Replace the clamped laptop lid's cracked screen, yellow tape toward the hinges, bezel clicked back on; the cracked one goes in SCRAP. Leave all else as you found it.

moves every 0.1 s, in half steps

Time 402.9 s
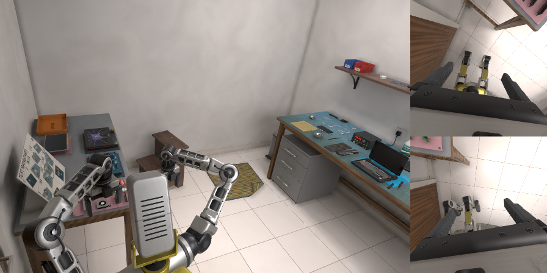C529 R467731514500600500571500571110e537687496 L413710454500600500571500571110e395671386

hold
B500500497
B500500491
B500500482
B500500472
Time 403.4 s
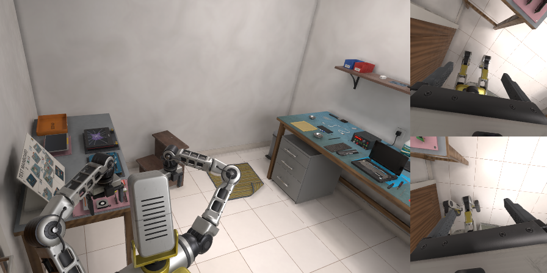C529 R472731515500600500573500568110e539687495 L415710457500600500573500568110e395671388

B500500463
R503500500 L501500502 B500500454
B500500446
B500500440
B500500434
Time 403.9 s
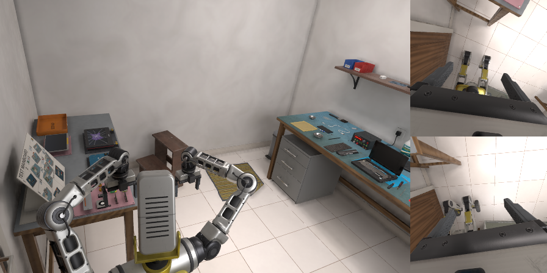C529 R494731514500600500585500553110e556687482 L427710468500600500585500553110e394671403

B500500428
B500500424
R502500499 B500500421
B500500419
L502500499 B500500418
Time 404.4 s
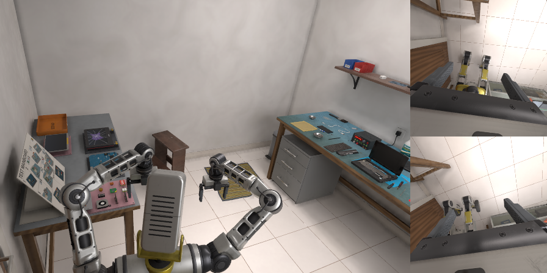C529 R527731504500600500596500526110e576687456 L450710479500600500596500526110e399671427

B500500418
B500500419
B500500421
B500500424
B500500428
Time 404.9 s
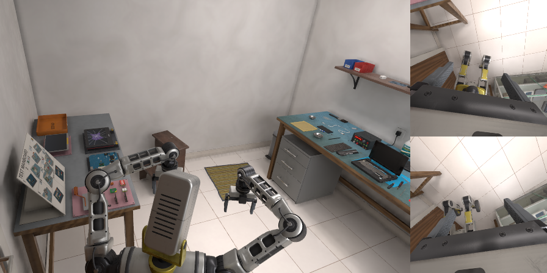C529 R556731484500600500600500497110e589687425 L475710484500600500600500497110e411671448

B500500434
B500500441
R498500501 B500500448
B500500455
L498500501 B500500463
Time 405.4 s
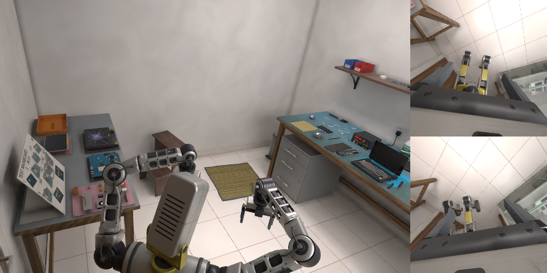C529 R571731467500600500597500477110e592687400 L492710482500600500597500477110e423671461

B500500472
B500500482
R500500503 B500500491
L498500501 B504500495
B514500492
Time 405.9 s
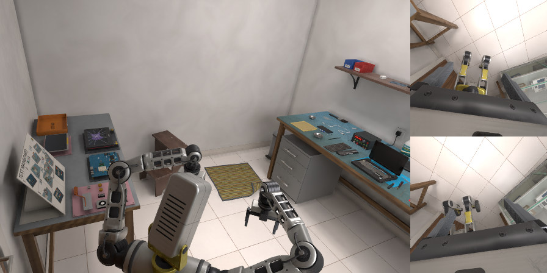C529 R575731463500600500596500472110e592687394 L496709483500600500596500472110e428671465

B527500484
B540499476
B550498469
L503500500 B557498465
B562498462
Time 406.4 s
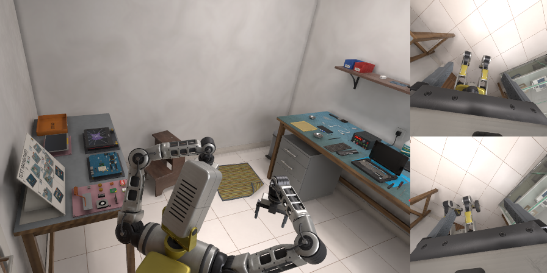C529 R589731476500600500593500462110e598687404 L513710503500600500593500462110e441671490

R500500500 B564498460
B563498460
R500500497 B560498463
B553498467
R500500500 B544499473
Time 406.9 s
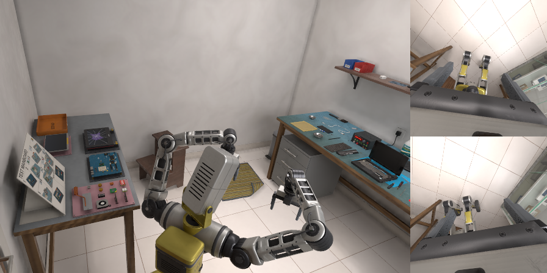C529 R610731490500600500586500450110e609687417 L538710528500600500586500450110e465671525

B533499479
B521500487
L497500500 B509500495
B504500501
B506500506
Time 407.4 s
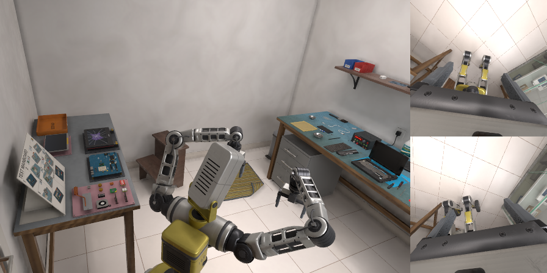C529 R615731494500600500585500447110e613687422 L544710534500600500585500447110e474671536

B513500509
B519500513
B525500517
B530501521
R500500503 B536501525
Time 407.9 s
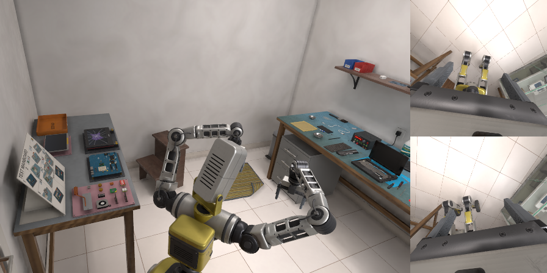C529 R619731511500600500588500453110e620687437 L546710547500600500588500453110e475671543

B540501528
B545501531
L500500500 B549501534
B553502537
B556502540
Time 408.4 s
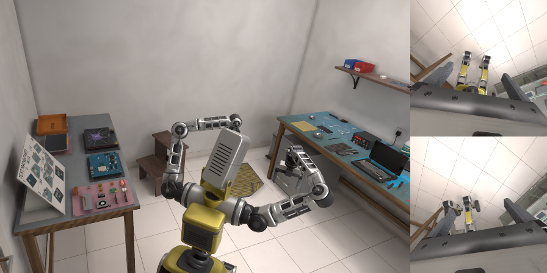C529 R623731548500600500593500464110e633687473 L546710574500600500593500464110e477671561

R498500501 B560503543
B563503545
B566503546
B569503548
B571503550
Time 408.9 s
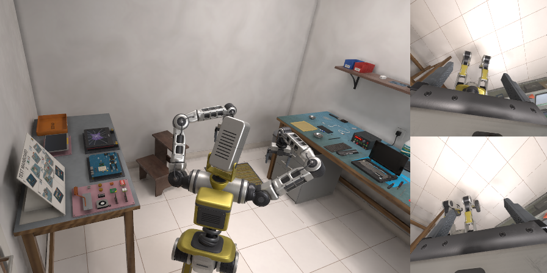C529 R622731599500600500598500481110e644687526 L542710611500600500598500481110e475671585

B572503552
B573503552
B575504553
B576504553
B575504553
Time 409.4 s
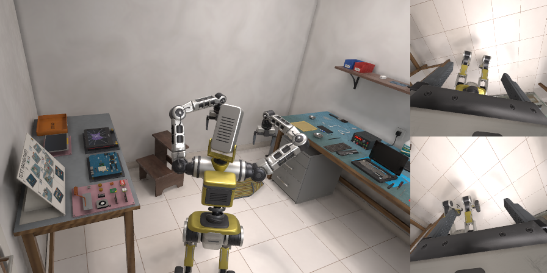C529 R609731655500600500600500500110e646687587 L528710651500600500600500500110e469671613

R500500500 B574504552
B574503552
B573503552
B571503551
B569503549
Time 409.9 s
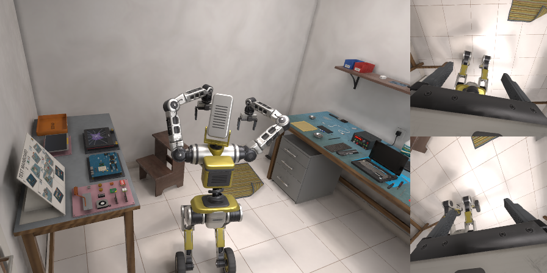C529 R587731707500600500598500520110e636687648 L508710687500600500598500520110e457671639

B567503547
B564503545
B561503543
B557502540
B553502538
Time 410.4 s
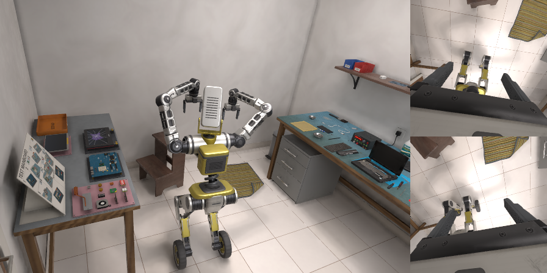C529 R561731747500600500594500535110e618687697 L486710715500600500594500535110e443671658

B549501535
B545501532
B541501528
B536501525
B531501522
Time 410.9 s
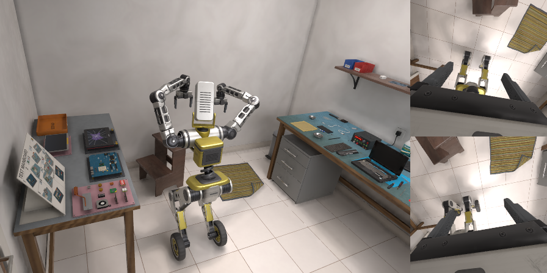C529 R539731771500600500589500545110e601687730 L469710731500600500589500545110e431671671

R502500499 B525500518
B520500514
B515500510
R502500499 B509500507
hold
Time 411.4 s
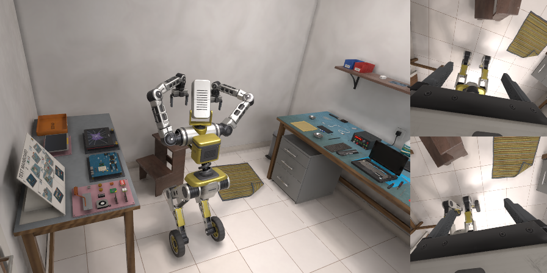C529 R531731779500600500587500549110e592687743 L462710736500600500587500549110e426671675

hold
hold
hold
hold
B502500503
B506500510
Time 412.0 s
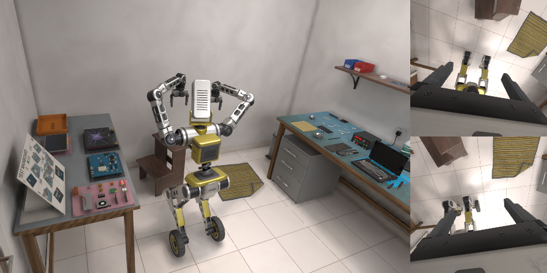C529 R531731779500600500587500549110e592687743 L462710736500600500587500549110e426671675

B513500522
B520501534
B527501545
R496500501 L497500500 B532501554
B537502562
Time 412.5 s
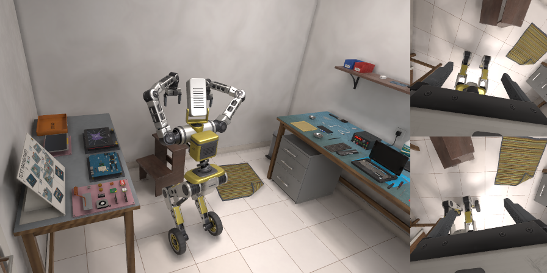C529 R509731790500600500580500560110e575687763 L446710738500600500580500560110e419671674

B541503568
B544503574
B546503578
B547503579
L499500498 B547504578
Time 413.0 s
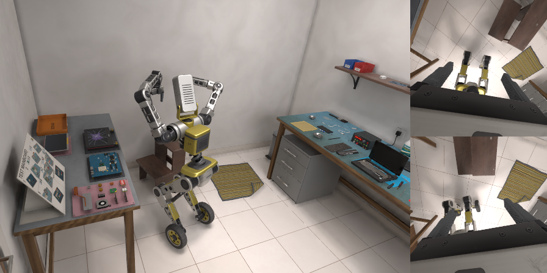C529 R460731804500600500560500580110e530686796 L414710737500600500560500580110e406671667

B545504577
B543503573
B540502568
B536502561
B531502552
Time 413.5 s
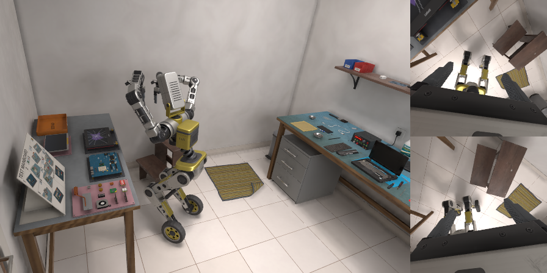C529 R411731805500600500537500593110e482686815 L384710728500600500537500593110e395671658

B525501542
R503500500 L501500502 B519500532
B512500521
B505500509
R503500500 L503500500 B501500506
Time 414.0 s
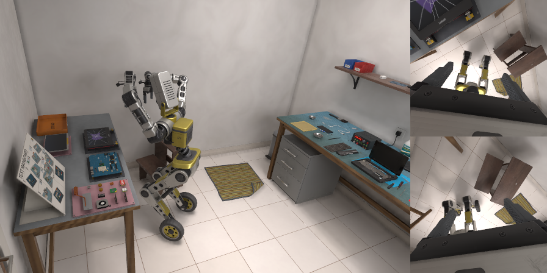C529 R392731801500600500527500596110e461687819 L373710722500600500527500596110e391671654

B500500514
B501500527
B501500539
R499500498 B502500550
B503500559
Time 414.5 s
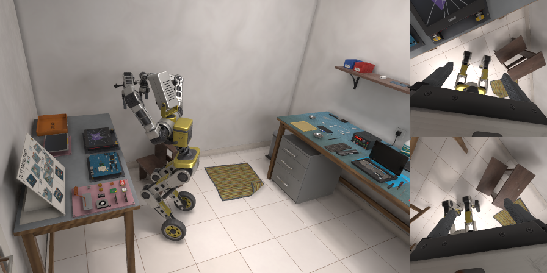C529 R382731793500600500516500599110e448687819 L372710713500600500516500599110e397671647

L499500498 B503500566
R497500500 B503500572
B503500576
B503501578
B503501579
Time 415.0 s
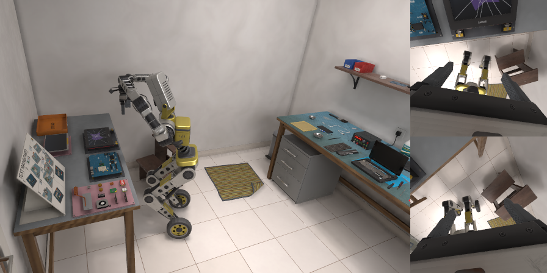C529 R359731770500600500489500599110e416686812 L371710690500600500489500599110e413671633

B503500578
B503500574
L500500500 B502500568
B502500561
B502500553
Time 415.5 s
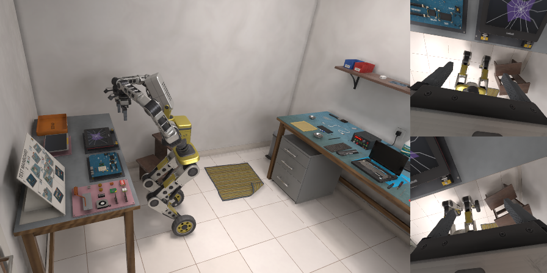C529 R344731741500600500463500593110e388686798 L377710667500600500463500593110e432671624

R501500502 B502500544
B501500533
B501500521
R500500503 L500500503 B500500509
R500500503
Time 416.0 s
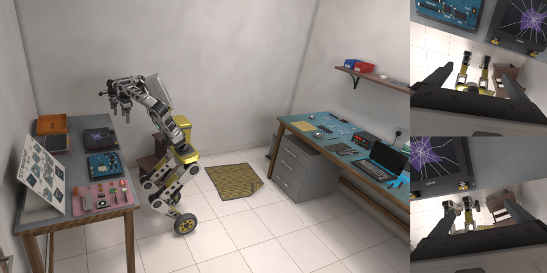C529 R340731729500600500453500588110e378687790 L381710659500600500453500588110e441671622

hold
hold
hold
R500498500 L500498500
R500488500e500488500 L500488500e500488500
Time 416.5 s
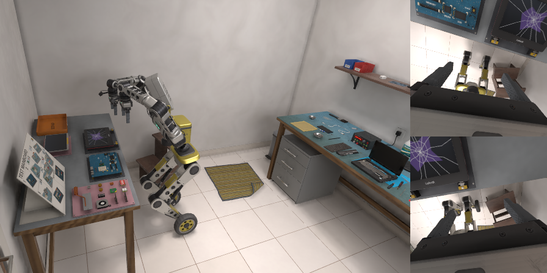C529 R340731730500600500454500589110e378687790 L381709659500600500453500589110e441671622

R500474500e500474500 L500474500e500474500
R500462500e500462500 L500462500e500462500
R500452500e502456499 L500452500e498458501
R500448500e502454499 L500448500e500456503
R500450500e502456499 L500452500e500456503
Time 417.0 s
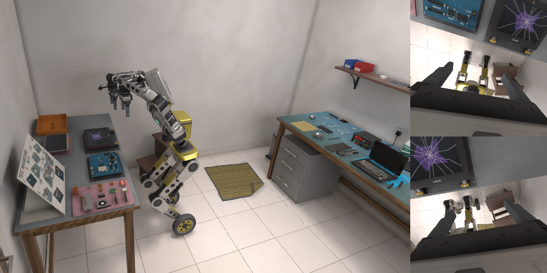C529 R340719730500600500454500589110e378677790 L381697660500600500454500589110e440661622

R500456500e500458500 L500456500e500458500
R500460500e500458500 L500460500e500458500
R500462500e500458500 L500460500e502458499
R500460500e500458500 L500460500e502458499
R500458500e500458500 L500458500e499458498
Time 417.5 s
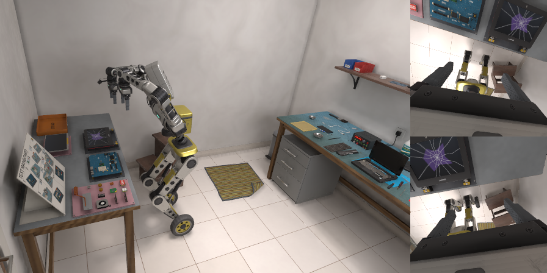C529 R340708730500600500453500589110e378665790 L381686660500600500454500589110e440650623

R500458500e500458500 L500458500e499458498
R500458500e500458500 L500458500e500458500
R500460500e500460500 L500460500e502458499
R500464500e498460501 L500464500e502458499
R500474500e498466504 L500474500e502462496
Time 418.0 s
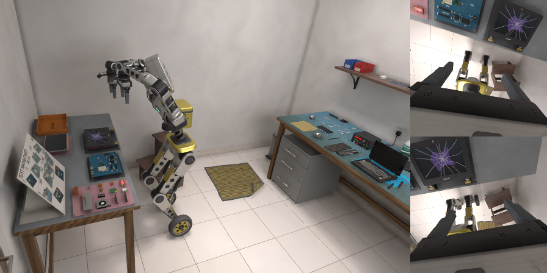C529 R340697730500600500453500588110e378654790 L381676660500600500454500589110e440639622

Re498482501 L500488500e500478497
hold
hold
hold
hold
R489506499496520501460 L489518509505486504460
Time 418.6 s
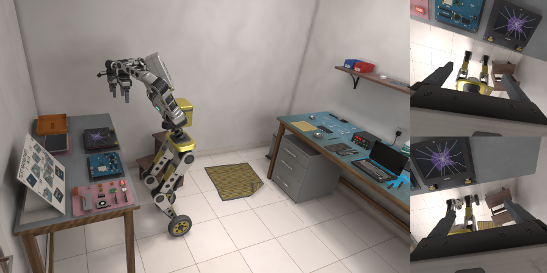C529 R340696730500600500453500589110e378652790 L381675660500600500453500589110e441636622

R478516497490542503460 L477540520513468507460
R464524495482564503460 L465562530523448510460
R455530494477580503464 L458572537529434511460e500504490
R451532492474588500500 L458576540533428507462e501502494
R453532491473592498500 L461572538536424505500
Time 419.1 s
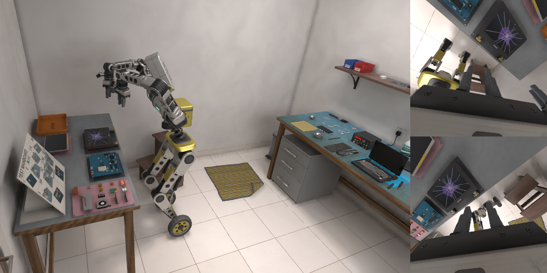C529 R330703728494599485512516598034e378655793 L372691668488598518419480555026e440637620

R454528490472592494500 L464568535538424501500
R457528490470592490500 L467564536539424498500
R458526492467590487500 L471560535542424495500e496498508
R460526491468590484500 L473554531544424491500e496496511
R463522488465590481500 L476550528546424487500e491500512
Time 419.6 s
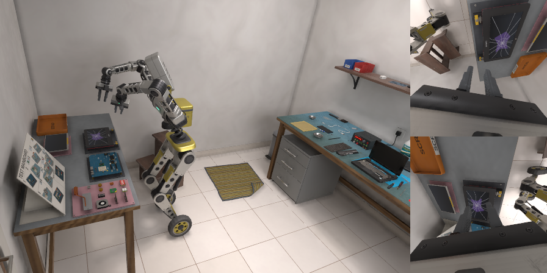C529 R319711726483593467581532549034e378656795 L364708677471588538405477480026e438638620

R463522488464588480500 L478548527549426485500e486502511
R467520490462588477500 L480544526549428482500
R469520489460586475500 L482540526551430478500
R470518490460584471500 L486538524554430476500
R470518490458584469500 L486536521554432476500
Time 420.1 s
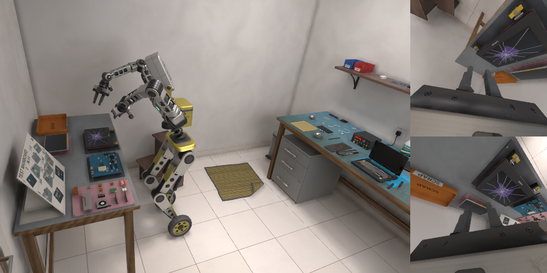C529 R310716723472584454593512465034e379656795 L359720684455573551439517423026e433640621

R473516491456582469500e502482483 L487532520556434474500
R476516488453580465500 L489530519559436472500
R477514490452578464500 L491528517562438470500
R478514491451578462500 L491526515562438470500
R481514492448576462500 L493524513564440468500
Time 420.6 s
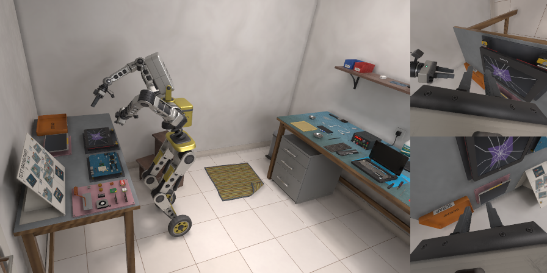C529 R303721720459573445541461418034e378652790 L356728689440557556500570429026e423654611

R483512491447574460500 L495522514567444469500
R483512491444570460500 L494522512568446467500
R487512493443568458500 L495520509568446467500
R489512496441566457500 L496518508571448468500
R491510495439566456500 L498518507574450468500e493640478
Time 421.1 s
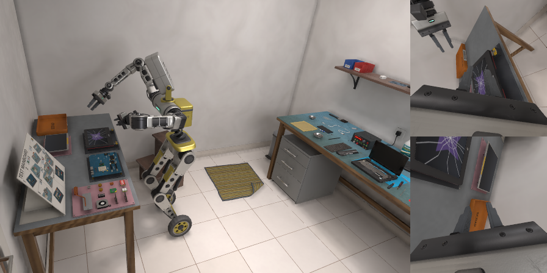C529 R299724718447561441468421447034e376653790 L354734692426542553547588495026e416687598

R491510495436564456500 L496518505576452467500
R493510498435560454500 L498516507577452469500
R496510498433558456500 L498516504578454470500
R499510498433558456500 L500516503579456472500e523628523
R500512503432556454500 L500514500580456473500
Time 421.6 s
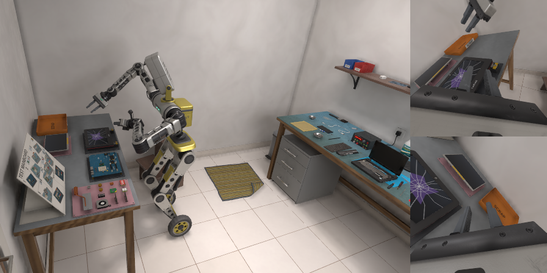C529 R297727717436548441428436527034e374665798 L354738693415530544553547571026e419723599

R501512504429554454500 L500514500580458473500
R504512505427552455500 L500514500582460475500
R506512508426550456500 L498514497584460478500e547602557
R507514510423548456500 L498514497585460480500e549594563
R510516513423548456500 L498514497584460481500e553586572
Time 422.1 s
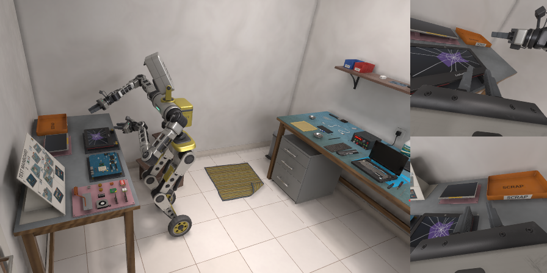C529 R299730719426538444442507581034e376693810 L353742692407521529522471593026e430752613

R512518516423548456500 L498514494583460484500e558578579
R512516519421546457500 L497512492586460487500e559568583
R514520522418546460500e537598509 L495512491585462490500e560558588
R517522525418544460500 L495514491584462491500e560546590
R519524528418544460500 L496514488582462495500e549532583
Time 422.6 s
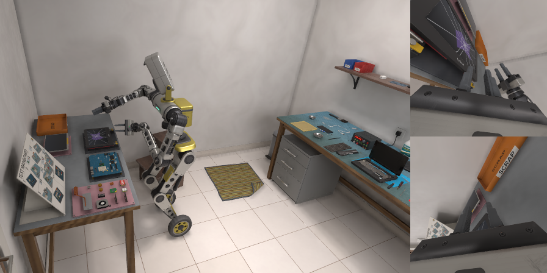C529 R302735725418531453494578562034e385717813 L352745690402518509488412545026e446769635

R518526529422542461500 L496514488579462497500e522514554
R515522526436534469500 L495512491564468498500e494502522
R511516521453526478500 L495508494546476500500e493500513
R507510512474514490500 L498504497526488500500e499500511
hold
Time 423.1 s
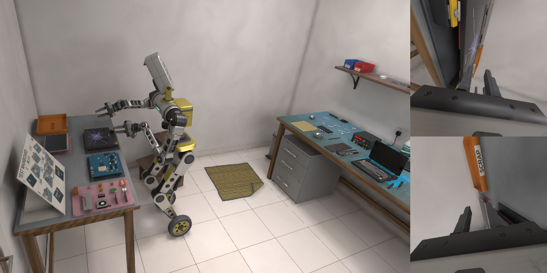C529 R306740731413530460527596512034e398740807 L351748688402519493482402492026e448771644

hold
L500500500
hold
hold
L497512500496500505500
L497524500496500511500
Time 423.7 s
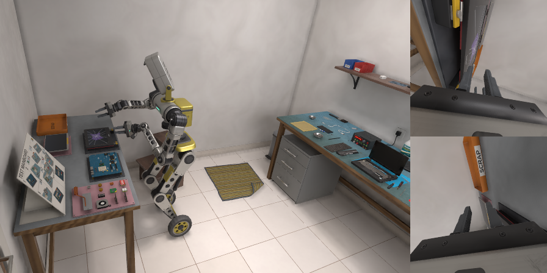C529 R306740731413529460527596512034e398740807 L351749688402516493484401493026e448771643

L496536498494500515500
L494542499492500519500
L491542502492500519500e512502486
L488536501492500516500
L479522499
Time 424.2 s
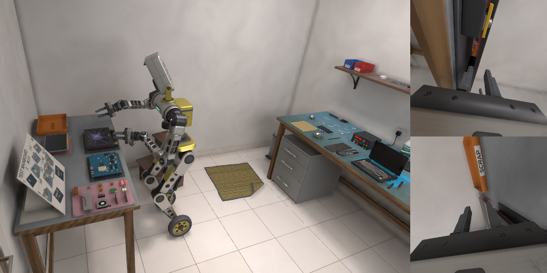C529 R306740731413529460527596512034e398741807 L348759688400501492499400500026e452772640

L470512498498500504500
L468502497
L470500498
L480500497
hold
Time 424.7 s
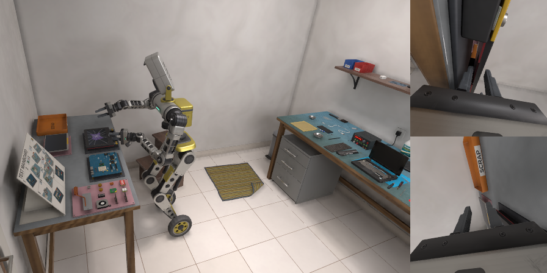C529 R306740731413529460527596512034e398740807 L342760687400500492500400500026e448771642

hold
L501500502500500500474
hold
hold
hold
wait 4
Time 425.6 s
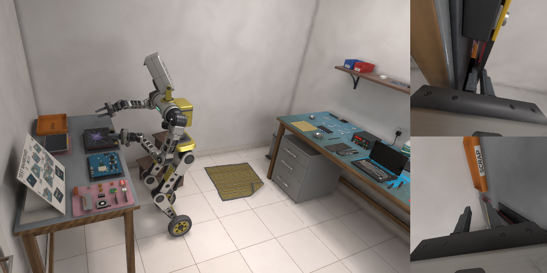C529 R306740731413529460527596512034e398741807 L342760687400500492500400500009e448771642

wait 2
L500496500500500497500
L500492500502500493500
L500486500504500492500
L500482500504500492500
L500474500
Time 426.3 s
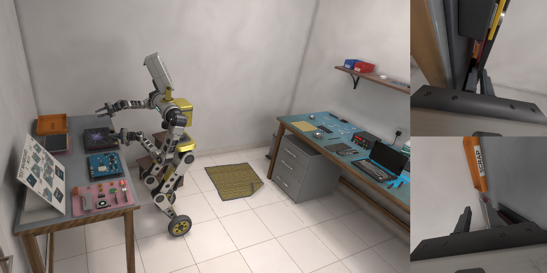C529 R306740731413529460527596512034e398740807 L342758687400503493498400498009e447771642

L500484497
L498472497500500500500e488496494
L498458494500500503500e484494489
L503454478498500504500
L509458453498500504500
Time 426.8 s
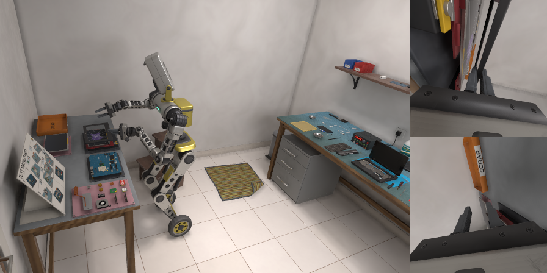C529 R306740731413529460527596512034e398740807 L342749685400504492497400498009e445769640

L517470424498500504500e521496436
L520482411e530492424
Re495482509 L514492439
Re487462520 L506496478
Re483452523
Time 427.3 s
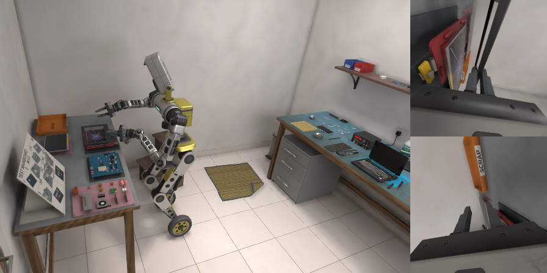C529 R306740731413529460527596512034e397737809 L345744669400502493498400499009e450768627

Re481452522
R505502491e480466510 L506496472
R514506476500502503500e484496495 L516490429500500503500
R524508456498506504500e483534475 L524488400
R535512440499506506500e486566455 L527486394e561474428
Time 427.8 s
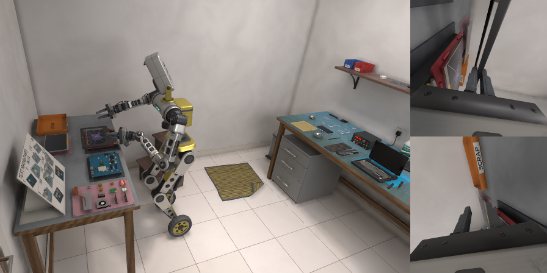C529 R309742726412528462525596511034e392733809 L348743657400501493499400499009e456765617

R542516427499506508500e493590435 L528486392498500501500e570478443
R546518419499508508500e501602416 L532488394e576478454
R549518417498508507500e511600406 L535492395e579476462
R553520418498508507500e519588404 L539496397500498503500e583470466
R553520428499508506500e527572411 L541498403e580470473
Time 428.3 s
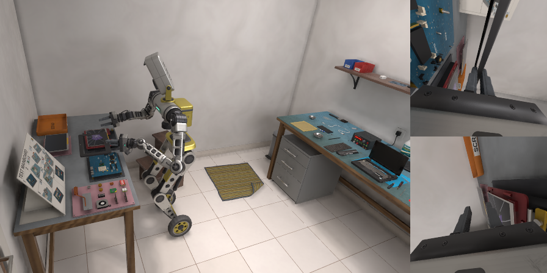C529 R321746705408521468519598508034e393758788 L357740629400500493500400500009e476758604

R552518440501508504500e533556422 L540500408e573470484
R551518451501510504500e537544431 L534500423500500500500e560474489
R554518456501510504500e540534437 L526500439
R555518457501510502500e541530438 L516500462
R555518460501512502500e541524438
